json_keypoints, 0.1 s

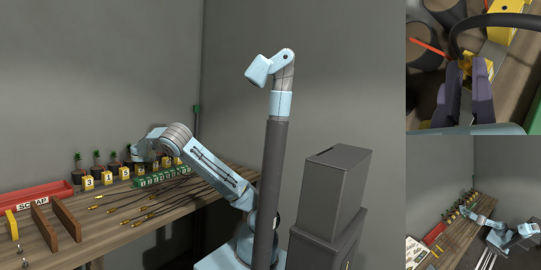R 700 31 77, 52 -73 -45, -81 -58 1, 11. Base. Camera -342 725 510, 68 -69 -23, -70 -71 5
{"arm": {"points": [637.6, 118.8, 131.1, 712.4, 40.5, 77.1, 686.8, 22.2, 77.3]}, "base": [0.0, 0.0, 0.000]}

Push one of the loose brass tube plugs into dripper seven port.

{"arm": {"points": [637.1, 117.9, 131.6, 707.0, 36.0, 77.6, 690.7, 24.4, 77.8]}, "base": [-0.1, -0.1, 0.000]}
